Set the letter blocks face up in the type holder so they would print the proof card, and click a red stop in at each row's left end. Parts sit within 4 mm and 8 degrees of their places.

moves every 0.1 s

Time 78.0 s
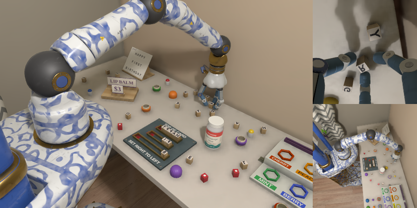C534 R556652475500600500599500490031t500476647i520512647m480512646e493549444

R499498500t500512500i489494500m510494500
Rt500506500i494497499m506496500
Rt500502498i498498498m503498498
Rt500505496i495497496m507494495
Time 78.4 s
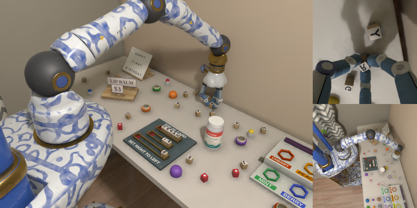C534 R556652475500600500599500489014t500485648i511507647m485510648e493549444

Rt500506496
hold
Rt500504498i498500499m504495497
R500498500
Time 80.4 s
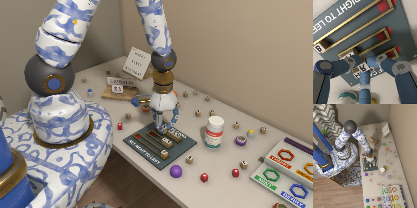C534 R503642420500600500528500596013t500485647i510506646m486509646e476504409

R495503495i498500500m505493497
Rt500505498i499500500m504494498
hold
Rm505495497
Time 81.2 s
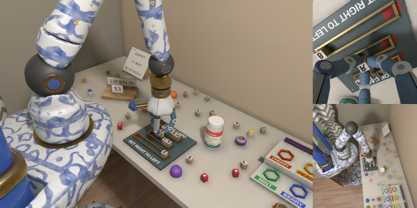C534 R501645419500600500528500596014t500485647i510507646m485509647e479506409

R501511499
R501509499
R501506499
R500504499
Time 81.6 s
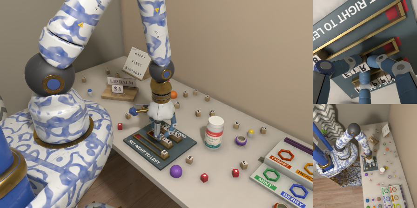C534 R502649419500600500527500596014t500485647i510507646m485509647e483509410

R500503499
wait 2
R500500500
hold
Rt500504498i500499499m504496497
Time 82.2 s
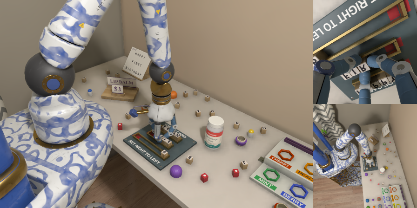C534 R502650418500600500527500596014t500485647i510507646m485509647e483509411

Rt500501500i500499500m502499500
Rt500499500i501500500m499500500
Rt500498500i501501500m499500500
Rt500498500i502502500m498501500
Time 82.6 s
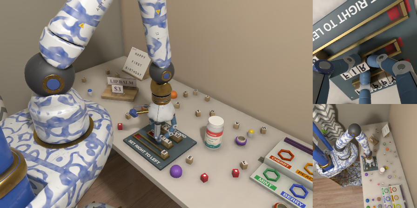C534 R502650418500600500527500596017t500483647i511507646m484510647e483509411

Rt500498500i503502500m497501500
Rt500496500i506504500m495502500
Ri506503500
Rm498501500
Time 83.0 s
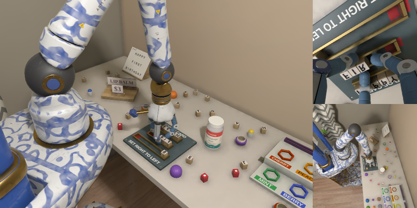C534 R502650418500600500527500596025t500480647i516510646m480511647e483509411

Rm501500500
R500498500m502499500
R500489500
R499480503500501500500
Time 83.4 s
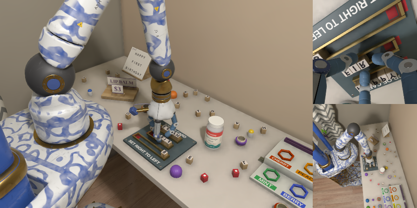C534 R502647419500600500528500596027t500479647i518511646m481511647e482508410

R492476521500503500500
R485476540500506500500
R478480552500513500500
R474484556500519500500
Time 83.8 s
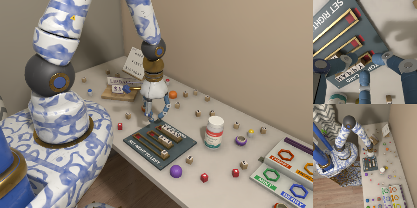C534 R494638436500600500541500591027t500479647i518511646m482511647e468502416

R474487558500522500500
R474488558500524500500
R474490558501524500500
R473491559501524500500
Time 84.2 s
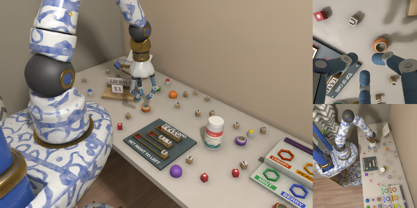C534 R483633461500600499570500571027t500479647i518511646m482511647e455502427

R474492559501524500500
R474494559501524500500
R474495559501525500500
R474497559501525500500
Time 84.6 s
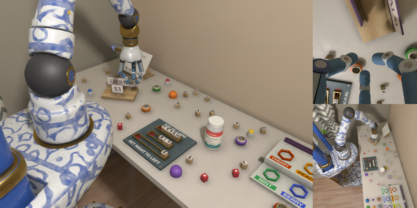C534 R472630487500600499591500541027t500479647i518511646m482511647e444508439

R474499559501524500500
R474501559501524500500
R474504559501524500500
R475508558502524500500
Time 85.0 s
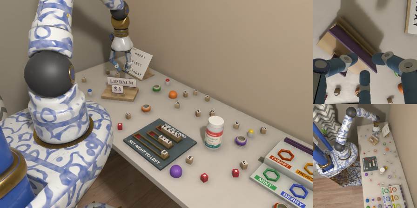C534 R460631513500600499600500506027t500479647i518511646m482511647e435519452

R476513557502523500500
R476518555501522500500
R480523546501516500500
R486525535501510500500
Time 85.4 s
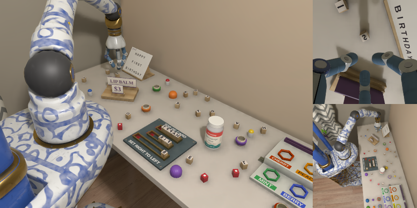C534 R450638534500600499598500479027t500479647i518511646m482511647e430539464

R493519522
R497513511502502500500
R500507504
R501502501
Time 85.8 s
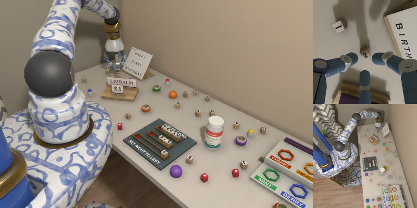C534 R449643539500600500597500476027t500479647i518511646m482511647e430548468

hold
hold
hold
hold
R501506501500498500500t500498499i502501500m498501500
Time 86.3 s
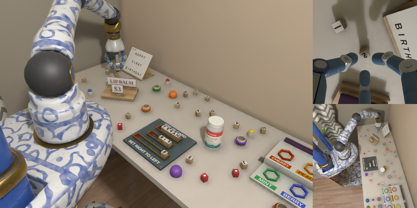C534 R449643539500600500597500476027t500479647i518511646m482511647e430547468

R502512502500497500500
R502517501500497500500t500498500
R501517500
R500514500
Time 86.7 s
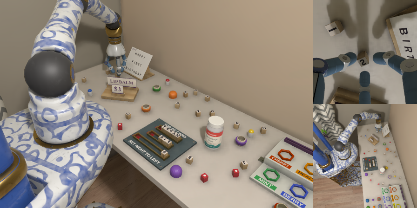C534 R449650539500600500598500480031t500477647i520512646m480512647e431552469

R500509501
hold
hold
hold
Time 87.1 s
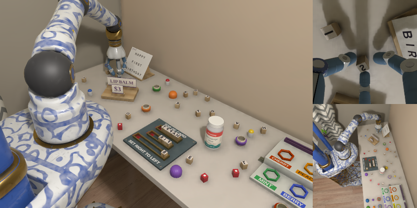C534 R449652540500600500598500480031t500476647i520512646m480512647e431553470

Rt500506500i496497500m505497500
Rt500512500i491495500m510494500
Rt500512500i490494500m511494500
Rt500503499i498499499m503498499
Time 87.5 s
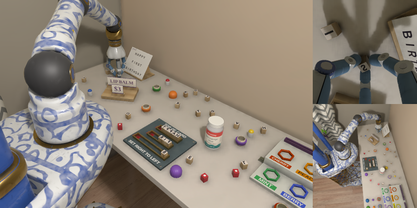C534 R449652540500600500598500480015t500485648i513507647m486510648e431553470

Rt500503497i496498497m506495496
Rt500504496i497498497m506494494
R500495499t500507497i495497498m507493496
R500484500
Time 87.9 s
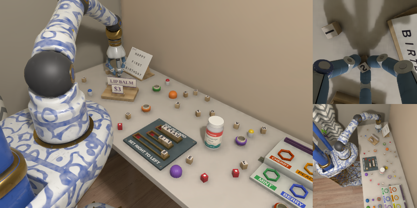C534 R449651539500600500598500480013t500484646i511506645m487509646e431553470

R503471493500498500500
R508457482500495500500t500505499i499499500m504494498
R514454468499490500500t500505498
R519460456499484500500t500506498i498499499m505493497
